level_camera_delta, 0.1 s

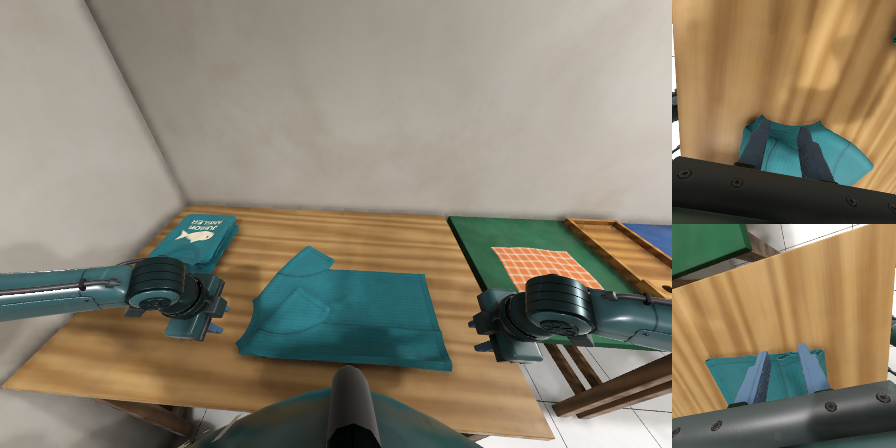R 296 472 214, 1 97 24, -7 24 -97, 34. L -256 474 252, 2 97 25, 7 -25 97, 34. Base. Head 3 39. Camera 1342, 0 63 78, 100 0 0

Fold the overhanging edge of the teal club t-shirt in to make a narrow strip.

R500488522496500500500 L503488522496500500500 B500500500 E501500
